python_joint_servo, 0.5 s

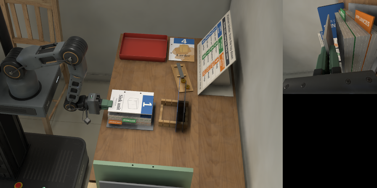R joints 5 60 136 -7 -106 -93, 479 -15 94, 100 3 0, 0 -3 -100, 4. Torso joints 519. Base. Camera 772 -1216 1464, -8 68 -73, 99 12 0
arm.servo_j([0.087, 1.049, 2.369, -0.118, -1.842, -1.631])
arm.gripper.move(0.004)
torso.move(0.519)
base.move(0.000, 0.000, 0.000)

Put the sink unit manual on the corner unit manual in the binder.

arm.servo_j([0.093, 1.074, 2.353, -0.128, -1.843, -1.711])
arm.gripper.move(0.000)
